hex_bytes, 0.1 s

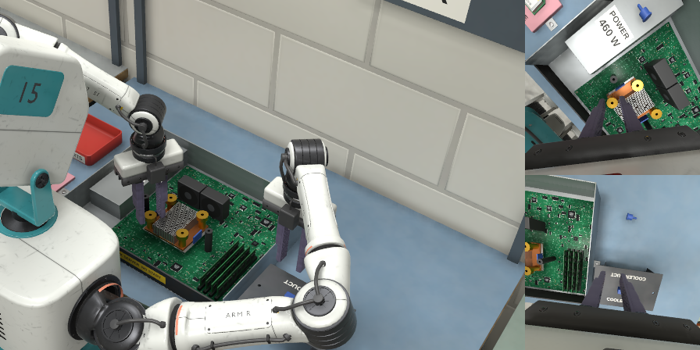R 137 1165 1076, 0 100 0, 83 1 -56, 34. L -149 1210 1227, 0 100 0, 87 0 48, 34. Base. Camera 1265, 5 66 75, 100 -7 0

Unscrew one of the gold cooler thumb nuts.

800800800800800800BBE7FD7FA8057FD801A8CBBA800800800
